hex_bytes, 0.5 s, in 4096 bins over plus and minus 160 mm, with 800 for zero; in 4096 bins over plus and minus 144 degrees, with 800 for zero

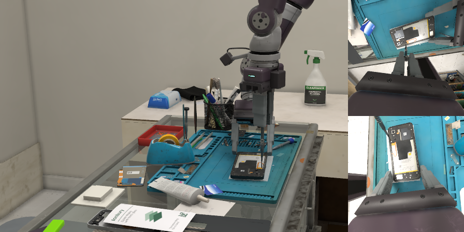R 177 460 1354, -12 80 -59, -98 0 19, 74. L 186 355 1246, -1 100 0, 63 0 77, 14. Base. Camera 486, -1 26 96, 100 3 0

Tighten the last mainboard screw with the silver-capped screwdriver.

80080080080080080046D7FF801814800800800FFF800800800
